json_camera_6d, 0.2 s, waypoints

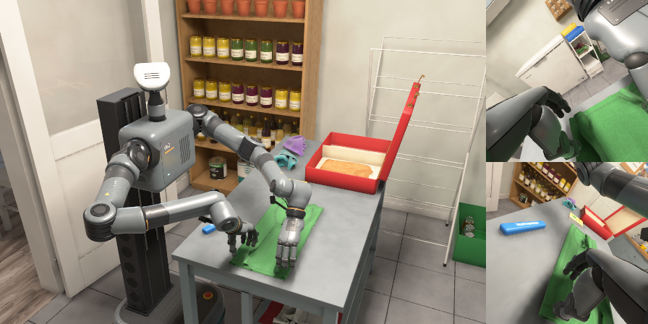R -10 292 1438, 3 88 46, 54 -41 74, 53, tips 17 12 124, 27 82 125, 6 82 125, -16 82 121. L 138 315 1371, 0 91 41, 30 -39 87, 54, tips 17 -12 123, 27 -82 125, 6 -82 124, -16 -82 121. Base. Camera 1748, -2 -90 -44
{"right": {"position": [-0.010, 0.292, 1.438], "rotation": [-0.841, -0.230, 0.489, 0.540, -0.405, 0.738], "gripper": 0.053, "thumb": [0.017, 0.012, 0.124], "index": [0.027, 0.082, 0.125], "middle": [0.006, 0.082, 0.125], "ring": [-0.016, 0.082, 0.121]}, "left": {"position": [0.138, 0.315, 1.371], "rotation": [-0.953, -0.122, 0.278, 0.304, -0.392, 0.868], "gripper": 0.054, "thumb": [0.017, -0.012, 0.123], "index": [0.027, -0.082, 0.125], "middle": [0.006, -0.082, 0.124], "ring": [-0.016, -0.082, 0.121]}, "base": [0.000, 0.000, 0.000]}

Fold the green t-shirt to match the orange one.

{"right": {"position": [-0.010, 0.303, 1.443], "rotation": [-0.846, -0.226, 0.483, 0.532, -0.407, 0.742], "gripper": 0.054, "thumb": [0.017, 0.012, 0.123], "index": [0.026, 0.081, 0.125], "middle": [0.006, 0.081, 0.125], "ring": [-0.015, 0.081, 0.121]}, "left": {"position": [0.138, 0.326, 1.375], "rotation": [-0.950, -0.126, 0.286, 0.313, -0.391, 0.866], "gripper": 0.054, "thumb": [0.017, -0.011, 0.123], "index": [0.027, -0.082, 0.125], "middle": [0.006, -0.082, 0.124], "ring": [-0.016, -0.083, 0.121]}, "base": [0.000, 0.000, 0.000]}
